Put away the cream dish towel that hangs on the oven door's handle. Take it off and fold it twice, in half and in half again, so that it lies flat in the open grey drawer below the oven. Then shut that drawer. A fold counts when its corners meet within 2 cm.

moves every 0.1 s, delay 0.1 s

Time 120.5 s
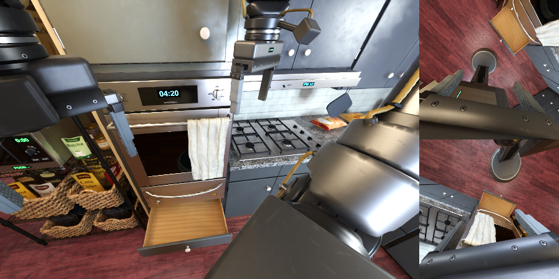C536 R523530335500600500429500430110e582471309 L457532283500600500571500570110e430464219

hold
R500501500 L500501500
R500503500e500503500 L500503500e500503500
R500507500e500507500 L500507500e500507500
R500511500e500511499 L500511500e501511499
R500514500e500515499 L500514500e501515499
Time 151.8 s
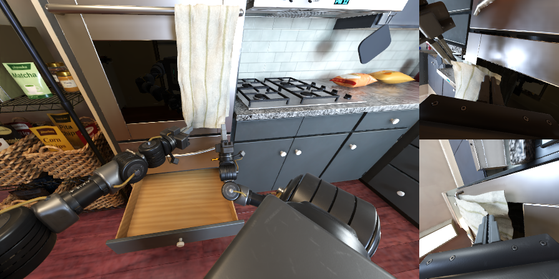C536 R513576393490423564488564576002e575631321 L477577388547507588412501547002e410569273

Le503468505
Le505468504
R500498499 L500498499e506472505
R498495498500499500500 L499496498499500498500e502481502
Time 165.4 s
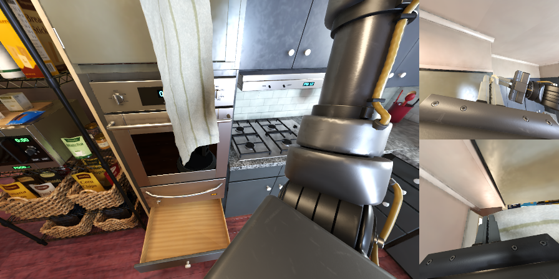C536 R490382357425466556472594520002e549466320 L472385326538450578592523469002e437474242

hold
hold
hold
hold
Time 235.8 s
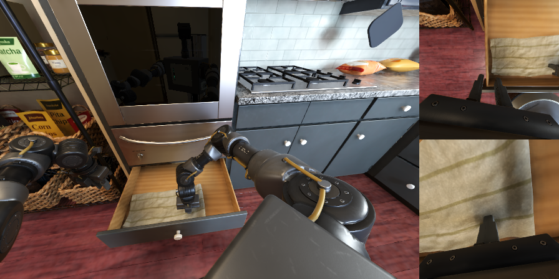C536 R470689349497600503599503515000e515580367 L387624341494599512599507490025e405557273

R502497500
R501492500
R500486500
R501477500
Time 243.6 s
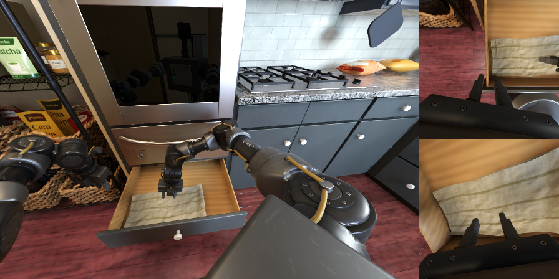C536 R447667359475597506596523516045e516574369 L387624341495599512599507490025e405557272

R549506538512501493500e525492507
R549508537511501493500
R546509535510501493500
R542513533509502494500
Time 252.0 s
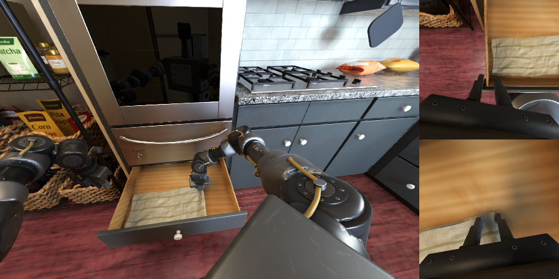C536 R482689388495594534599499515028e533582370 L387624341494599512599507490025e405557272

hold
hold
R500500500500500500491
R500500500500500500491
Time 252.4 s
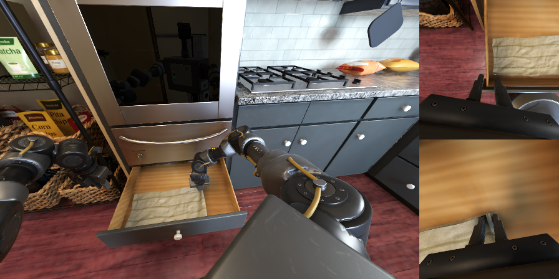C536 R482689388495594534599499515018e533582370 L387624341494599512599507490025e405557272

R500500500500500500495
hold
hold
hold
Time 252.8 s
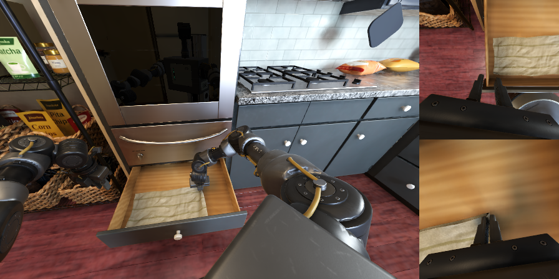C536 R482689388495594534599499515005e533582370 L387624341494599512599507490025e405557273

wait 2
R500499500
hold
R500498500
R500496500
R499495500
hold
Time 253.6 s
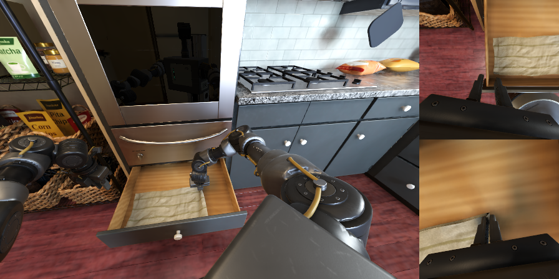C536 R482688388495594534599499515005e533582370 L387624341494599512599507490025e405557272

R500499500
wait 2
R498496500
R495491499500500501500
R491483499500500502500
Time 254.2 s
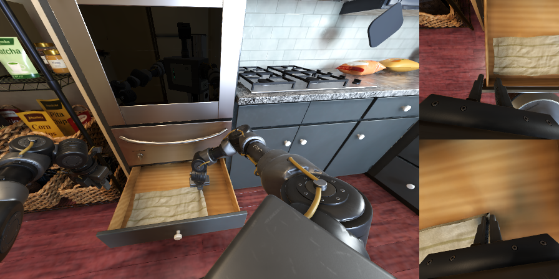C536 R482687388495594534599499515005e533581370 L387624341494599512599507490025e405557272

R488477498500499503500
R485471498500499504500
R482467497500498505500
R478465496500498505500
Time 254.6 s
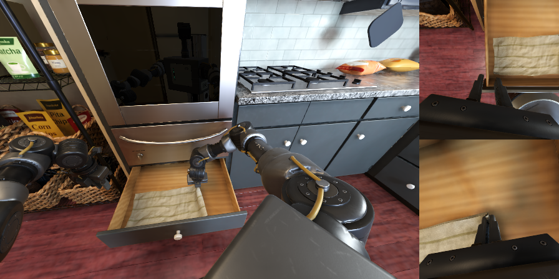C536 R478679387492594534599503516003e534577371 L387624341494599512599507490025e405557272

R474466495500498506500
R468469493500497507500
R461472491500497509500e490487502
R454476489500496511500
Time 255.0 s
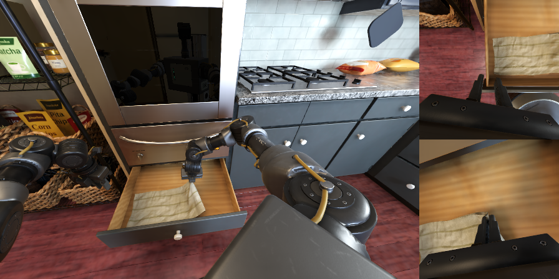C536 R470667386484593534598510519003e533571373 L387624341494599512599507490025e405557272

R449478488500495512500
R447481488499495513500
R446485489500495513500
R446492489500495513500
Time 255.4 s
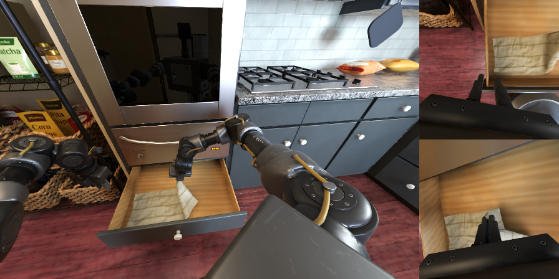C536 R450658381468589532594525525003e527569372 L387624341494599512599507490025e405557272

R446500490500494513500
R446509492500495513500e477517491
R447517493500495513500
R448522493500495512490
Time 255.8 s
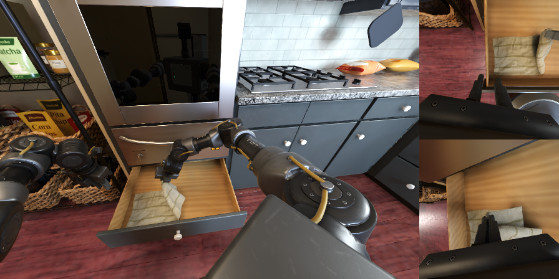C536 R429657377451583528586540531003e520574370 L387624341494599512599507490025e405557272

R450523494500495512500
R454523495500495511500
R460524495501496509500
R468524496501497506500
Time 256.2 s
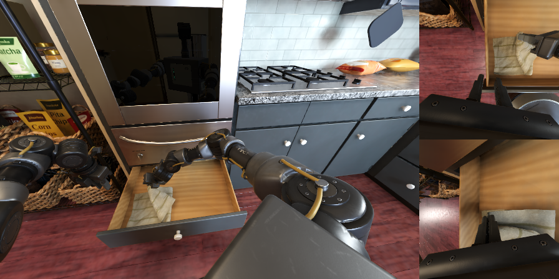C536 R412664375440576525578551535003e509584363 L387624341494599512599507490025e405557272

R475525496500499504500
R480525497500499503500
R483526496500500502527
R485523497
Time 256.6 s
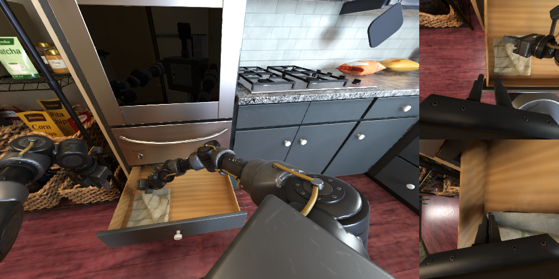C536 R399674373433571523573557538003e500592355 L387624341494599512599507490025e405557272

R487521497500500501500
R489516498
R492511499
R495502499
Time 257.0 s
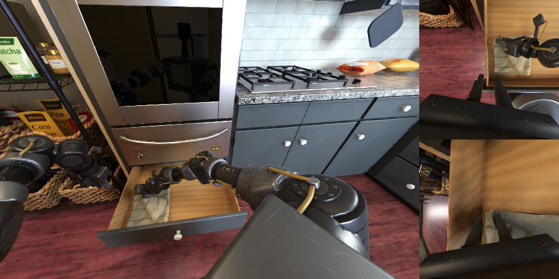C536 R393683372432570522572558538030e492599346 L387624341494599512599507490025e405557272

R498494499501500500506
R499485500
R500478500
R503473497500500498500
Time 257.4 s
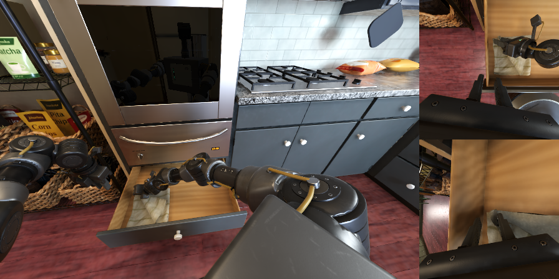C536 R392681372432569523572558538036e491598346 L387624341494599512599507490025e405557272

R510470495500501496500e512474523
R518470490500503493500
R527472486500504491500
R531476485500505490500
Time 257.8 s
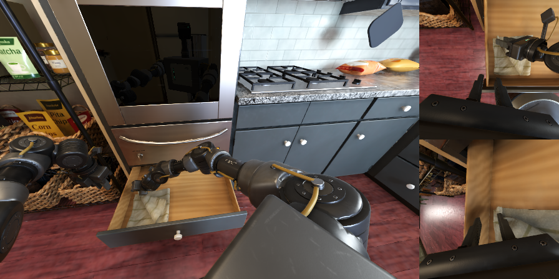C536 R395671370435572524575555537036e496590354 L387624341495599512599507490025e405557272

R530480486500504490500
R523486489500503492500
R516491492500502494500
hold
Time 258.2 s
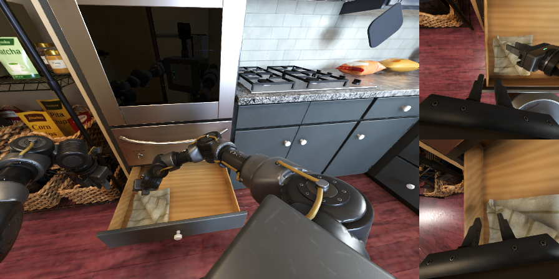C536 R406663365445579528583545533036e501582360 L387624341495599512599507490025e405557272

R503498498
hold
hold
hold
R502501500500499498500
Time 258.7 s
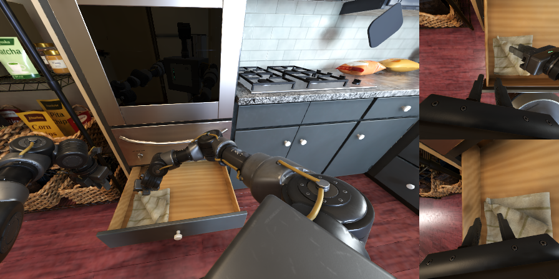C536 R408662364448581528584543532036e501581361 L387624341494599512599507490025e405557272

R506503499500498496500
R511505499500495493500
R516508498500492491500
R521509498500490488500
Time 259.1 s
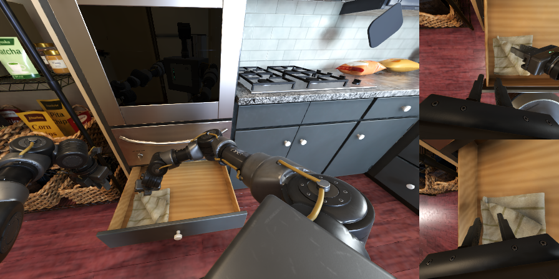C536 R411663363452584526585538536036e501581361 L387624341494599512599507490025e405557272

R524511497500489486500
R524510498500488485500
R525512498500487485500
R525512497500488485500
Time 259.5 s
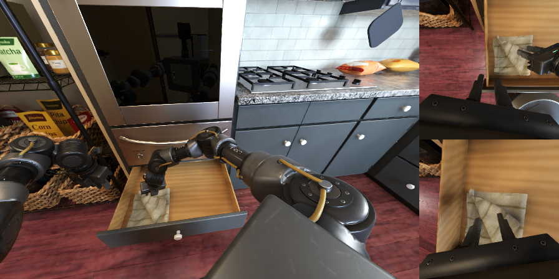C536 R420667363464591520584522549036e500578361 L387624341494599512599507490025e405557272

R525513497501489485500
R523516497501491485500
R522519498501494486500
R519523498502497489500
